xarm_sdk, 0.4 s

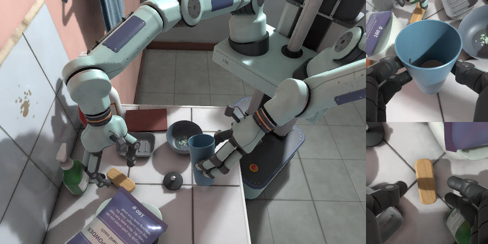R 830 -51 881, 12 26 -96, 99 -4 11, 64, tips 0 -44 176, 15 42 178, -15 42 178. L 640 109 913, 65 -35 -67, -72 -55 -42, 60, tips 0 46 176, 15 -36 178, -15 -35 178. Camera 931 296 1523, -44 -42 -79, -71 70 3
right.set_servo_cartesian([829.8, -50.6, 880.8, 173.2, -15.1, 89.4])
right.set_gripper_position(356)
right.move_thumb(0.0, -44.1, 176.3)
right.move_index(15.2, 42.2, 178.0)
right.move_middle(-15.2, 42.2, 178.0)
left.set_servo_cartesian([640.0, 109.1, 913.1, -147.9, -37.4, -73.8])
left.set_gripper_position(332)
left.move_thumb(0.0, 46.4, 176.4)
left.move_index(15.2, -36.0, 177.6)
left.move_middle(-15.2, -35.2, 178.0)

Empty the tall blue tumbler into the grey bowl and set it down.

right.set_servo_cartesian([829.7, -50.6, 881.0, 173.2, -15.1, 89.4])
right.set_gripper_position(360)
right.move_thumb(0.0, -44.4, 176.3)
right.move_index(15.2, 42.6, 178.1)
right.move_middle(-15.2, 42.6, 178.1)
left.set_servo_cartesian([638.5, 87.6, 908.7, -138.3, -27.4, -79.0])
left.set_gripper_position(251)
left.move_thumb(0.0, 34.8, 174.6)
left.move_index(15.2, -26.4, 175.7)
left.move_middle(-15.2, -26.7, 176.2)
